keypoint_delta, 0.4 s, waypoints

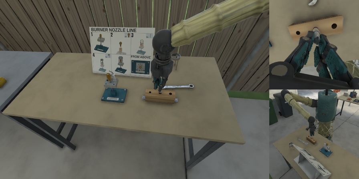R 86 490 435, 0 100 0, 80 0 -60, 12. Base. Camera 626, -6 76 64, 100 8 0

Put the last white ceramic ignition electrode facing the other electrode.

R471447517510500494488500506 B500500500
